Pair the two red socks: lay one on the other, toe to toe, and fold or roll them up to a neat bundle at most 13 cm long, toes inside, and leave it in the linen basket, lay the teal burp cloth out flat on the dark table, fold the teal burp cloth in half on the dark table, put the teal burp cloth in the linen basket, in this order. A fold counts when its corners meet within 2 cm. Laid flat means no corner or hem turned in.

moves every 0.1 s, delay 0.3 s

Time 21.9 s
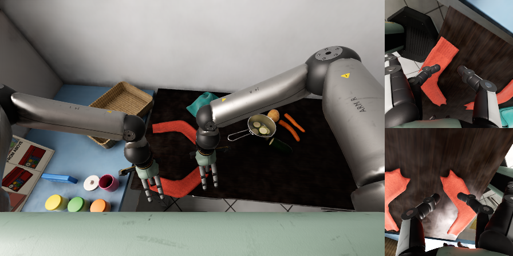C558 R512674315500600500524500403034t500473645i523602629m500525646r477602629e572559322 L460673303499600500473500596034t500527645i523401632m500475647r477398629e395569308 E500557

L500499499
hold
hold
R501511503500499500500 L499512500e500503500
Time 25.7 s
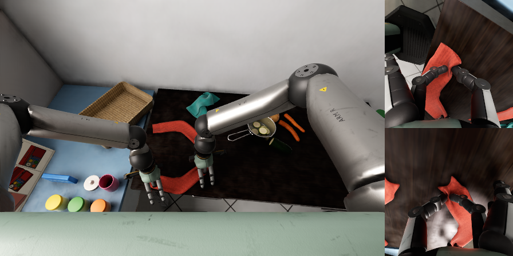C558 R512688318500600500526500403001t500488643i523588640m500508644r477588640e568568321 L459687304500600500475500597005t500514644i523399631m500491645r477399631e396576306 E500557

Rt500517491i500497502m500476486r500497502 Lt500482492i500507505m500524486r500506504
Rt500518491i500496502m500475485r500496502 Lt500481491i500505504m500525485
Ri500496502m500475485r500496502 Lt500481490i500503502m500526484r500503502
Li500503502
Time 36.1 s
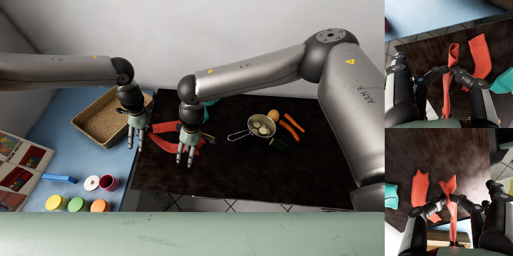C558 R500655327500600500463500407000t500489643i523578644m500505643r477578644e566551323 L451655344500600499537500593000t500511643i523413641m500495643r477413641e395550310 E500557

hold
hold
hold
hold
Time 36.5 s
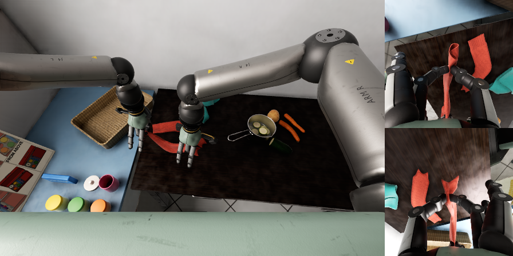C558 R500655327500600500463500407000t500489643i523577645m500505643r477577645e566551323 L451655344500600499537500593000t500511643i523413641m500495643r477413641e395550310 E500557

R501499499
hold
hold
hold
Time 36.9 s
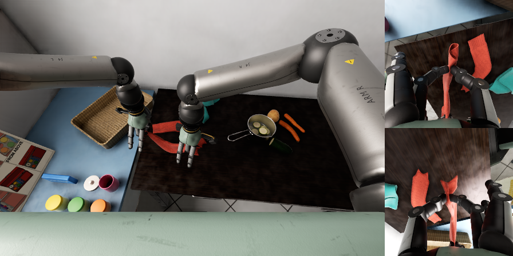C558 R500655327500600500463500407000t500489643i523577645m500505643r477577645e566551323 L451655344500600499537500593000t500511643i523413641m500495643r477413641e395550310 E500557

hold
hold
hold
hold
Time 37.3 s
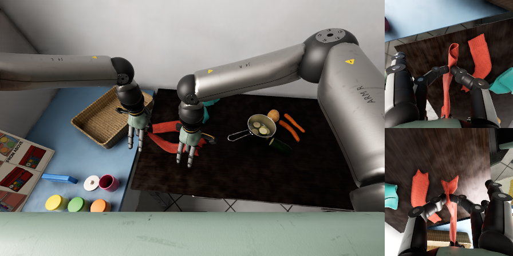C558 R500655327500600500463500407000t500489643i523577645m500505643r477577645e566551323 L451655344500600499537500593000t500511643i523413641m500495643r477413641e395550310 E500557

hold
hold
hold
hold
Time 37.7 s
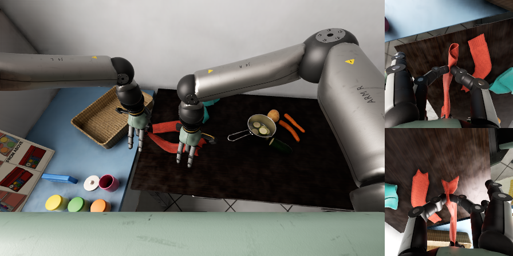C558 R500655327500600500463500407000t500489643i523577645m500505643r477577645e566551323 L451655344500600499537500593000t500511643i523413641m500495643r477413641e395550310 E500557

hold
hold
hold
hold
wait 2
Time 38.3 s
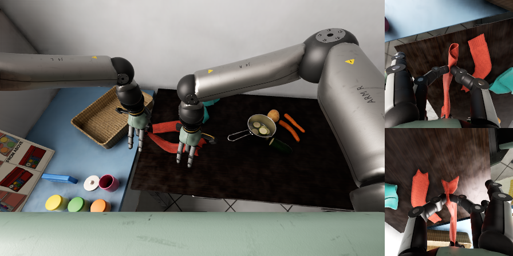C558 R500655327500600500463500407000t500489643i523577645m500505643r477577645e566551323 L451655344500600499537500593000t500511643i523413641m500495643r477413641e395550310 E500557

hold
hold
hold
hold
hold
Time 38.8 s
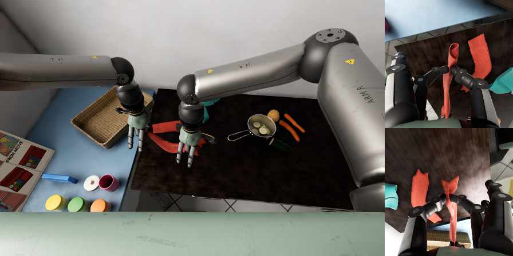C558 R500655327500600500463500407000t500489643i523577645m500505643r477577645e566551323 L451655344500600499537500593000t500511643i523413641m500495643r477413641e395550310 E500557

hold
hold
hold
hold
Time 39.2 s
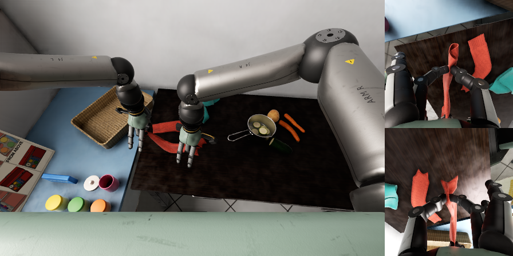C558 R500655327500600500463500407000t500489643i523577645m500505643r477577645e566551323 L451655344500600499537500593000t500511643i523413641m500495643r477413641e395550310 E500557

hold
hold
hold
hold
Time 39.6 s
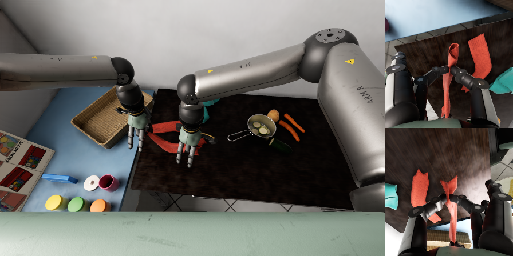C558 R500655327500600500463500407000t500489643i523577645m500505643r477577645e566551323 L451655344500600499537500593000t500511643i523413641m500495643r477413641e395550310 E500557

hold
hold
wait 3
R508499520501500500500 L508499519504500500500
R515499541502500500500 L514499540508500500500
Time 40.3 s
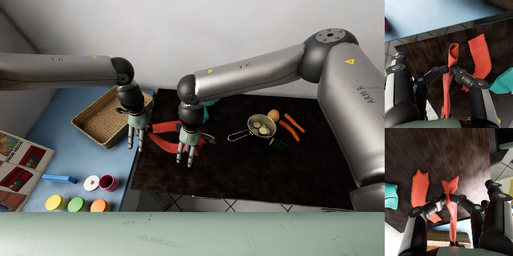C558 R500655327500600500463500407000t500489643i523577645m500505643r477577645e566551323 L451655344500600499537500593000t500511643i523413641m500495643r477413641e395550310 E500557

R519500551502500500500 L518500548509500500500
R519500549502500500500 L518500547509499501500
R518499548503500500500 L517499546509499501500
R517498547 L516498545510500500500
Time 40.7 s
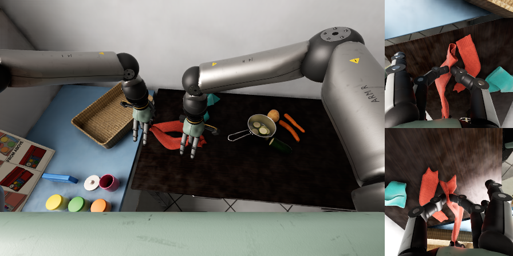C558 R504655339500600502463502407000t500489643i523577645m500505643r477577645e568550323 L455655356501600507537494593000t500511643i523413641m500495643r477413641e399550313 E500557

R517499547503499500500 L516498545510500500500
R517501546e487500502 L515501544509499500500
R515508539502500499500 L513509538508499500500
R510516528 L509517527506500500500
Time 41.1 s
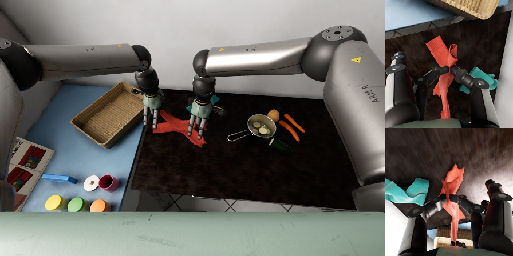C558 R511655360500600504463504407000t500489643i523577645m500505643r477577645e568550323 L462655377500598520537482591000t500511643i523413641m500495643r477413641e410552318 E500557

R503523507500500500500 L502522507501500500500
R496523489499500500500 L496522489496500500500
R492520477497500500500 L491519477492500500500
R490514473496500500500 L490514474490500500500
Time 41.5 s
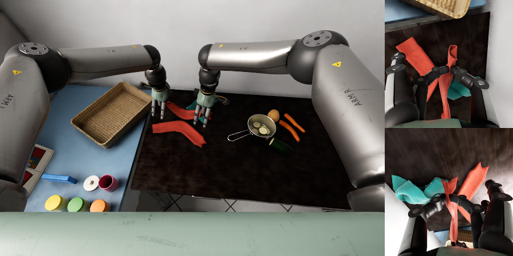C558 R517660375501600506464506407000t500489643i523577645m500505643r477577645e562552323 L467660392500596528536474590000t500511643i523413641m500495643r477413641e422557321 E500557

R491514474497500500500 L490515474490500500500
R492517476 L491517477491500500500
R493519478 L492518479492500500500
R493518480 L494518481493500500500e506509500
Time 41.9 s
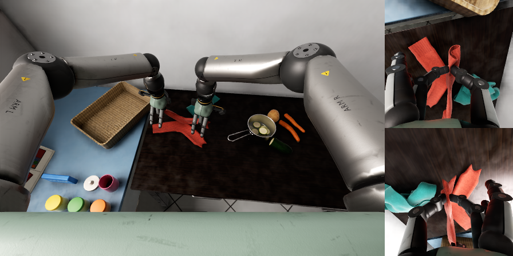C558 R513668367501600501464501407000t500489643i523577645m500505643r477577645e561558323 L464668383500599516536485592000t500511643i523413641m500495643r477413641e422561321 E500557

R493518481 L494518482494500500500
R494517482 L494516482495500500500
R495516483 L494516482497500500500
R495513485 L495513485
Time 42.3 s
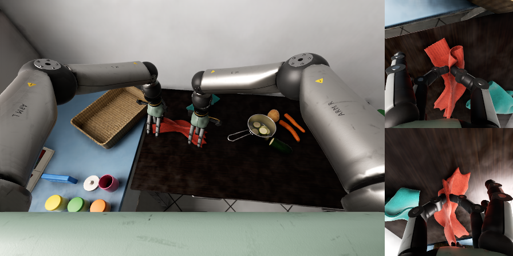C558 R510677358501600500464501407000t500489643i523577645m500505643r477577645e561563322 L460676374500600504536496593000t500511643i523413641m500495643r477413641e422565320 E500557

R497508490 L497508491
hold
hold
hold
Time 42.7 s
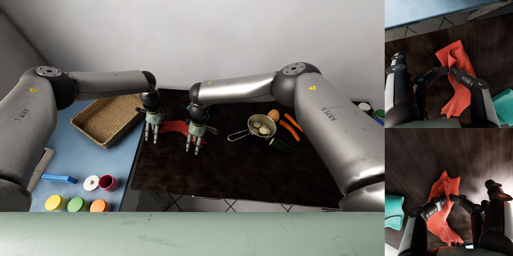C558 R507684351501600500464500407000t500489643i523577645m500505643r477577645e560568321 L458683368500600501536499593000t500511643i523413641m500495643r477413641e420568319 E500557

hold
hold
hold
R500499498t500518491i500501500r500501500 L500499497m500525485
R500499497t500511495i500507497m500486493r500507497 L500498496t500489494i500496497m500516491r500496497
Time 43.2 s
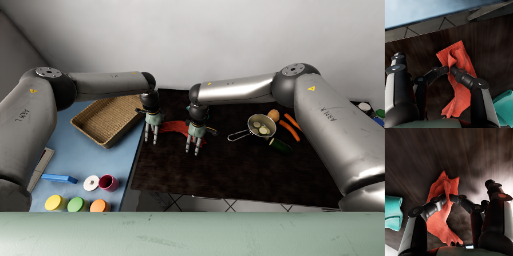C558 R507684351501600500464501407000t500489643i523577645m500505643r477577645e560568321 L457683368500600501536499593000t500511643i523413641m500495643r477413641e420569319 E500557

R500499496t500496500i500514492m500504501r500514492 L499498496t500504500i500490492m500496500r500492494
R500498496t500486502i500520487m500518504r500520487 L499498496t500514502i500489492m500482503r500486489
R499498496t500484502i500517488m500521504r500517488 Lt500516502i500489492m500479503r500487490
R499498496i500512491m500516503r500512491 L500498497i500493494
R499499496t500494501i500506495m500507501r500506495 L499498496t500507500m500493501
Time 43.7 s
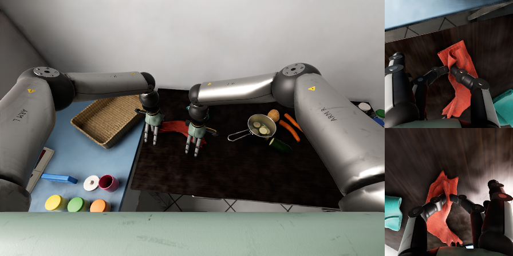C558 R507684350501600500464501407000t500488643i523584643m500506643r477584643e560568321 L457683367500600501536499593000t500512643i523409638m500494643r477412641e419568318 E500557

R500499497 L499498496t500502500i500497497r500494494
R499498496 L499499496r500496496
R499496496i500502498r500502498 L499496496
R500484497 L500484496m500501500r500496496
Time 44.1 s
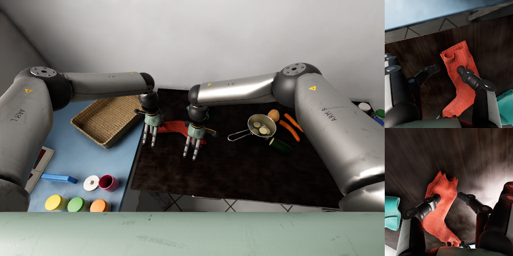C558 R507683349501600500464501407034t500474645i523602630m500525647r477602630e560568321 L457683366500600501536499593034t500526645i523401632m500475646r477402633e417568318 E500557

R500472497t500499500m500501500 L500472497t500502500m500499500r500496496
R501472498t500495500m500504500e505482503 L497468495500497500500t500506500i500496496m500495500r500494494
R502480499499501500500t500492500m500508500e502487502 L494471491500494500500r500496496
R501488499499503500500t500491500m500508500e500493501 L491476489500489499500m500496500
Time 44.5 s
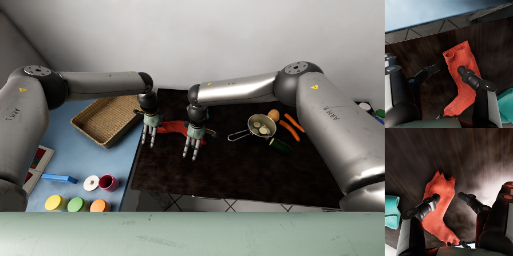C558 R506680348501600500464501407034t500473645i523601631m500525647r477601631e561566321 L456680364500600501536499593034t500527645i523400632m500474647r477402633e415566318 E500557

R501494500500504500500 L488481487501484499500
R501497500500504500500 L486484485501483499500
R501498499500504500500 L486485485501483499500r500493494
R502498499500504500500 L486485484501482499500
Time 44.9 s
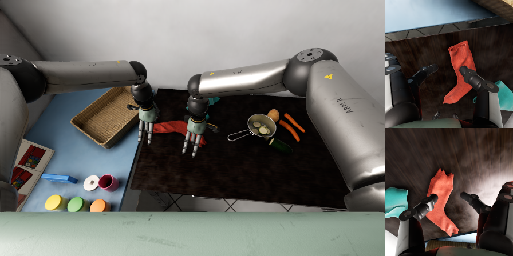C558 R506671348500600500462500408047t500467645i523601631m500532647r477601631e564560323 L454668362500600501527498596044t500532645i523400632m500470647r477402633e407559316 E500557

R503498499500504500500 L486485484501482499500r500496496
R502499500500503500500 L487485484501482499500r500499499
R502500500500503500500 L487486485501482500500
R502500500500504500500 L486486485501482499500r500497498
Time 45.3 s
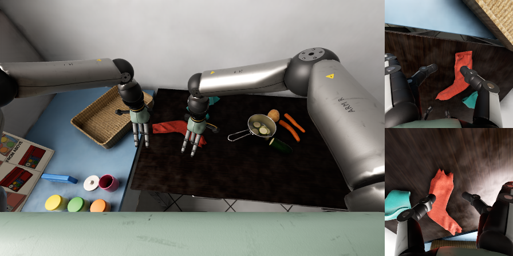C558 R507671348501600500456500410053t500464645i523601631m500534647r477601631e564560323 L447661355501600504500496600045t500532645i523400632m500469647r477398630e396557310 E500557

R503500500500504500500 L486485484501482499500e481492485
R503500500500504500500 L486485484501483499500r500499499
R503499500501504500500 L487485484501483500500
R502499500501504500500 L487485484501482500500
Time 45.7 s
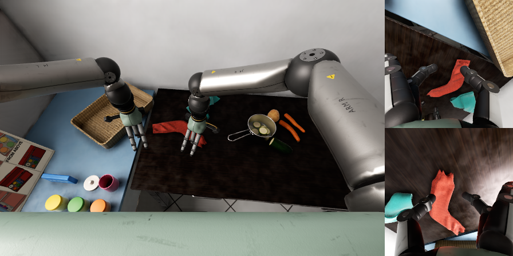C558 R507671349501600500451500413053t500464645i523601631m500534647r477601631e565561323 L441655349501600506473495596045t500532645i523400632m500469647r477398630e386555304 E500557

R502500500500504500500 L487485485501482499500
R502500500500504500500 L486486485501483499500
R502500500500504501500 L487487485501484499500e487490486
R504500501500508501500 L492490490501489500500e493489492
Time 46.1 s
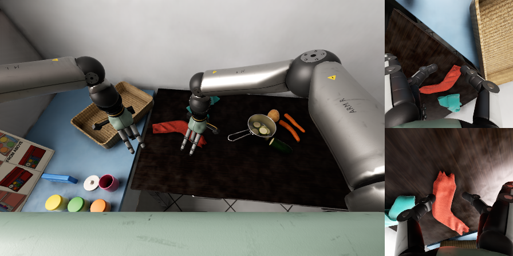C558 R508671349501600500446501416053t500464645i523601631m500534647r477601631e566561323 L435649343500600508448493585045t500532645i523400632m500469647r477397629e379553297 E500557

R506501502500513500500 L497494494501494500500e499492497
R507502503500516500500
R507502503500519500500
R505501502500528500500
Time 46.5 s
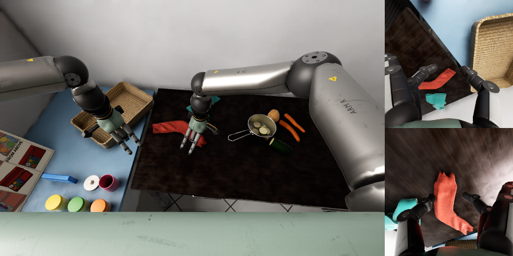C558 R509671350500600500439500421053t500464645i523601631m500534647r477601631e567562322 L429644337500599510430493571045t500532645i523400632m500469647r477397629e373549290 E500557

R502500500500535500500
R500500499500539500500
R501499499500539500500
R501499499500538500500
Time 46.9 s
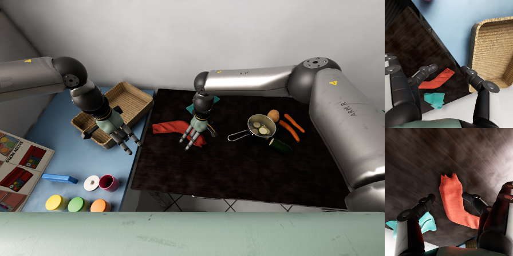C558 R511673351501600500417500444053t500464645i523601631m500534647r477601631e568566321 L429644337500599510428493570045t500532645i523400632m500469647r477397629e373549290 E500557

R501499499500539500500e501508498
R501499499500540500500
R501499499500539500500
R501499498500539500500e500506498
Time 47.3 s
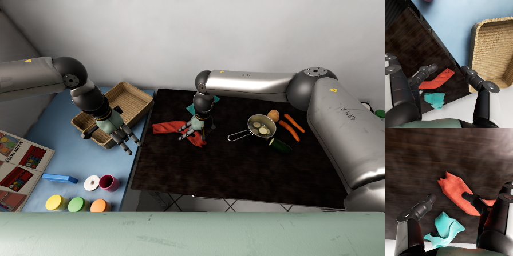C558 R511673352500600499400500499053t500464645i523601631m500534647r477601631e570571320 L429644337500599510429493570045t500532645i523400632m500469647r477397629e373549290 E500557

R501499499501536500500e498499501
R501499499501522500500
hold
hold
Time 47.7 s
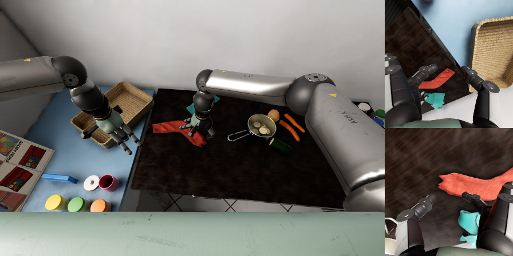C558 R511672351500600499417501556053t500464645i523601631m500534647r477601631e571574319 L429644337500599510429493570045t500532645i523400632m500469647r477397629e373548290 E500557

hold
R498513499500500501500
R496527500
R496530500501500501500
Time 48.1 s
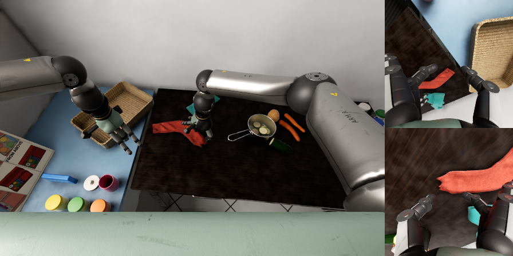C558 R511672351500600500430500571053t500464645i523601631m500534647r477601631e571573319 L429644337500599510429493570045t500532645i523400632m500469647r477397629e373548290 E500557

R497526500
R499520499501499501500
R501515499
R501508499
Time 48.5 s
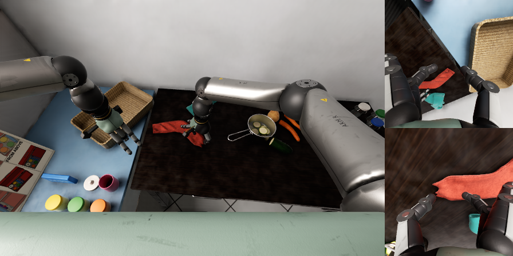C558 R510681352499600500430499572053t500464645i523601631m500534647r477601631e568578318 L429644337500599510429493570045t500532645i523400632m500469647r477397629e373548290 E500557

hold
Rm500502501
hold
Rt500502500i500502498m500500501r500501498
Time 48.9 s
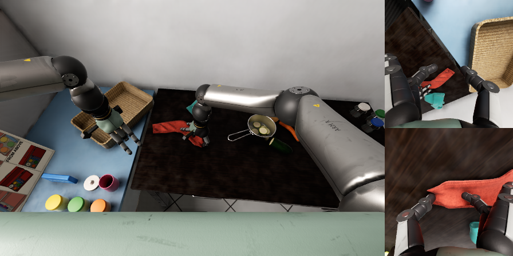C558 R509687353498600501429498571052t500464645i523601631m500533646r477601631e566582318 L429644337500599510429493570045t500532645i523400632m500469647r477397629e373548290 E500557

R502503497i500501499m500497500r500501499
R502502497t500508499i500499500m500489499r500499500
R502501498t500516497i500497502m500477495r500498501
Rt500524493i500495504m500467489r500496503
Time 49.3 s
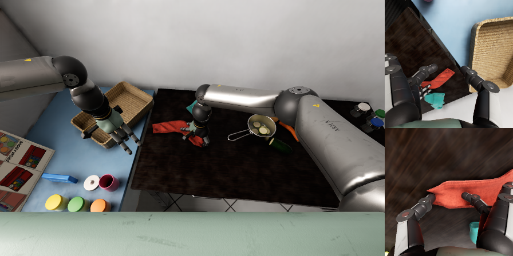C558 R509687353498600501429498571052t500463645i523601631m500533646r477600631e566582318 L429644337500599510429493570045t500532645i523400632m500469647r477397629e373548290 E500557

Rt500520495i500495504m500476492r500496503
Rt500511498i500496503m500491499r500497503
Rt500504501m500501503r500500501
Rt500499502i500502499m500505504r500503498
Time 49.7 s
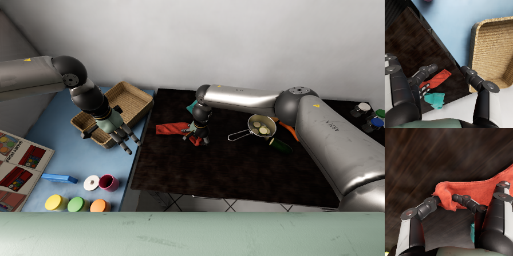C558 R509688352498600501429498571010t500480641i523593637m500508639r477593637e566582317 L429644337500599510429493570045t500532645i523400632m500469647r477397629e373548290 E500557

Rt500492503i500508494m500514505r500506495
Rt500488503m500519505r500508493
R501500499t500489502m500518504r500507495
Rt500491501i500504496m500516503
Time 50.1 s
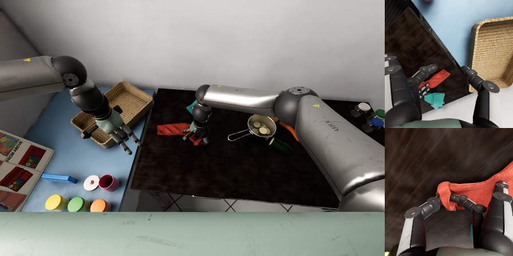C558 R509688352498600501429498571007t500484642i523592638m500508642r477592638e566582317 L429644337500599510429493570045t500532645i523400632m500469647r477397629e373548290 E500557

Rt500493501i500504496m500513503
Rm500512503r500505495
Rt500500501i500505495m500504502
Rt500503499i500505496m500498500r500502498
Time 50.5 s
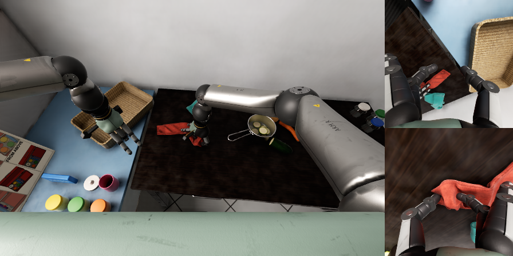C558 R509687352498600501429498571033t500473645i523598633m500524645r477598633e566582317 L429644337500599510429493570045t500532645i523400632m500469647r477397629e373548290 E500557

Rt500510497i500503498m500488497r500497503
Rt500515496i500498501m500480494r500495504
Rt500514496i500494505m500482494r500494505
Rt500509498i500494505m500491498r500494505 L501498499
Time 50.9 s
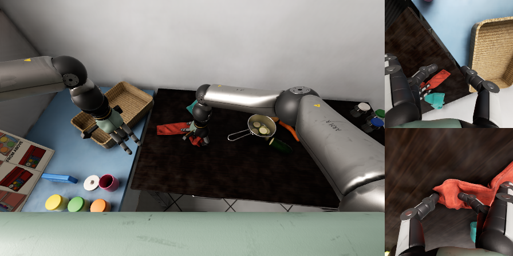C558 R509687352498600501429498571035t500472645i523599632m500525646r477602630e567582317 L429644337500599510429493570045t500532645i523400632m500469647r477397629e373548290 E500557

Rt500504500i500494504m500499501r500494504
Rt500500501i500499500m500503503r500498501
Rt500495503i500510492m500510505r500509493
Rt500494503m500512505r500509493
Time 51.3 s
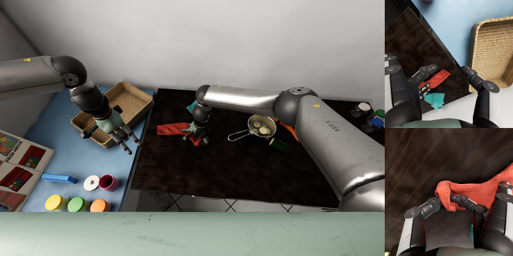C558 R509688352498600501430498571006t500485642i523594636m500508641r477595635e566582317 L429643337500599510429493570045t500532645i523400632m500469647r477397629e373548290 E500557

Rt500496502m500507504r500507494
Rt500500501m500502502
Rt500505499i500499501m500494499r500501499
Rt500510497i500495504m500488496r500498502
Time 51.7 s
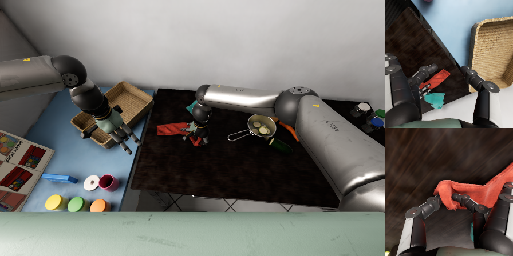C558 R509687352498600501429498571015t500481644i523601630m500514644r477601631e566582317 L429643337500599510429493570045t500532645i523400632m500469647r477397629e373548290 E500557

Rt500513495i500493506m500484493r500496503
Rt500513495i500493505m500484493r500494504
Rt500514494i500494505m500483492r500495504
Rt500518492i500493505m500478488r500493504
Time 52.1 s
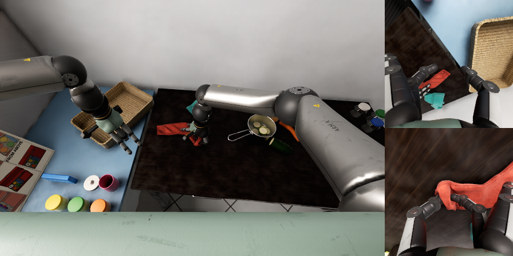C558 R509688352498600501430498571004t500486643i523599633m500507643r477597634e566582317 L429644337500599510429493570045t500532645i523400632m500469647r477397629e373548290 E500557

Rt500519491i500493504m500476487r500493504
Ri500496503
Ri500496502r500494503
Ri500496502m500475486r500493503
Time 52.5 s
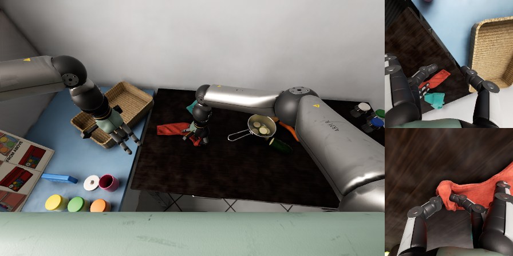C558 R509688352499600501430498571002t500487643i523591639m500507643r477589640e566582317 L429643337500599510429493570045t500532645i523400632m500469647r477397629e373548290 E500557

Ri500498501r500494503
Ri500497501r500495502
R500498499i500497502
R497485501i500497502e497490504
R493472504t500519490i500497501r500499501e494483507
R489469507500497500500i500499500
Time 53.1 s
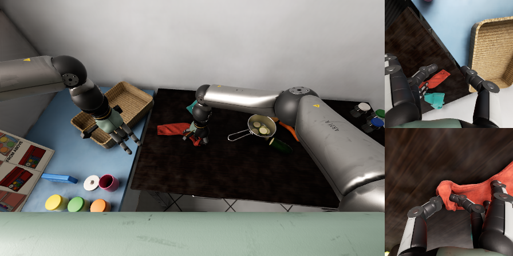C558 R509688352499600501430498571002t500487643i523584642m500506643r477580644e566582317 L429643337500599510429493570045t500532645i523400632m500469647r477397629e373548290 E500557

R486472508500493500500
R485479508500488499500i500498501
R485486509499484499500
R485491509499482499500
